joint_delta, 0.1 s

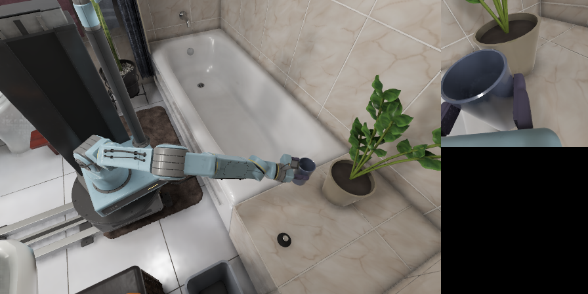R joints -28 62 40 78 18 -40 150, 580 619 141, 62 77 -16, 78 -63 0, 64. Torso joints 34. Camera 741 111 849, -50 36 -79, 56 83 2

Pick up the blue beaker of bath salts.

R469492513540498473509491
